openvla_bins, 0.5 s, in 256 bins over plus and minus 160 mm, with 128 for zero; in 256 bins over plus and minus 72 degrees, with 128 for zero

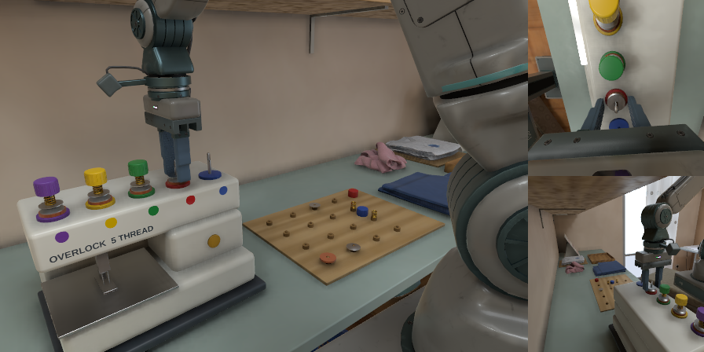R -145 -9 591, 1 94 33, -62 -25 74, 40. Base. Camera 418, -2 -94 -34

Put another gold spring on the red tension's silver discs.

137 88 120 128 124 127 64 128 128 128
